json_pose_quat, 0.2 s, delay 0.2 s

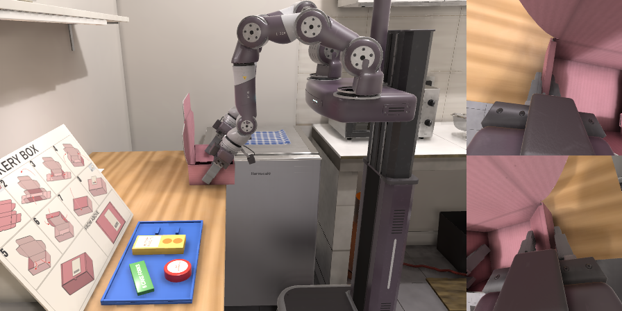R 505 -100 952, 62 15 -77, -2 -98 -21, 40. L 504 115 924, 58 0 -81, 0 -100 0, 13. Base. Camera 430 1230 1378, -1 -95 -32, -100 2 -1
{"right": {"position": [0.505, -0.100, 0.952], "rotation": [0.097, -0.941, 0.044, -0.322], "gripper": 0.040}, "left": {"position": [0.504, 0.115, 0.924], "rotation": [0.002, -0.952, 0.001, -0.305], "gripper": 0.013}, "base": [0.000, 0.000, 0.000]}

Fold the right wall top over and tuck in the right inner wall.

{"right": {"position": [0.504, -0.105, 0.925], "rotation": [-0.006, -0.948, 0.011, -0.318], "gripper": 0.036}, "left": {"position": [0.504, 0.115, 0.915], "rotation": [0.001, -0.949, 0.004, -0.316], "gripper": 0.009}}
